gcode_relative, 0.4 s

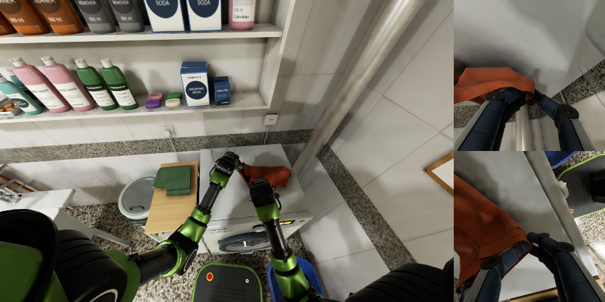R 453 -100 968, 12 8 -99, -95 30 -9, 0, tips 0 -5 145, 12 5 147, -12 4 147. L 640 -29 969, 37 -47 -80, 90 40 19, 0, tips 0 5 145, 12 -2 146, -12 -4 147. Base. Head 5 48. Camera 112 6 1674, 66 6 -75, 9 -100 0

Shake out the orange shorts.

T1 G91 G1 X-13.4 Y35.5 Z-32.1 A-2.4 B1.5 C-1.1 S0.0
T2 G91 G1 X-13.1 Y35.1 Z-32.1 A0.8 B3.7 C-0.8 S0.0
